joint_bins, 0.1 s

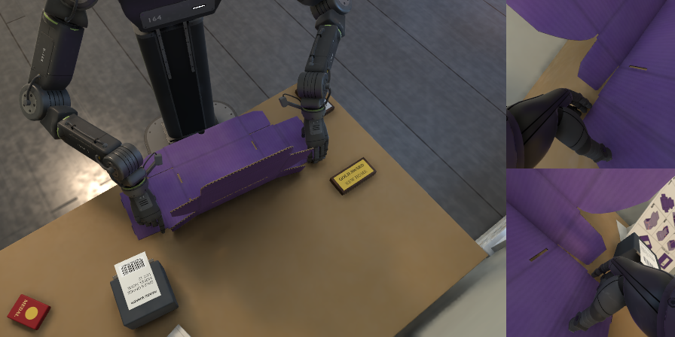R joints 19 39 -33 103 27 -69 31, 506 -229 15, -10 -1 -100, 99 8 -10, 52, tips 12 -4 105, 13 84 105, 5 37 63, -8 34 56, -18 33 50. L joints 17 51 -39 111 33 -63 34, 467 238 17, -10 2 -99, -98 19 10, 71, tips 13 2 105, 18 -81 105, 3 -81 105, -11 -81 102, -23 -82 89. Torso joints 736. Base. Camera 970 -151 1038, -43 19 -88, 38 92 1

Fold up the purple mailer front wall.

124 129 129 133 125 127 133 161 128 128 128 128 128 128 128 128 128 128 128 128 128 128 128 128 128 128 128 128 128 128 222 128 128 128 128 128 128 128 128 128 128 128 128 128 128 128 128 128 128 128
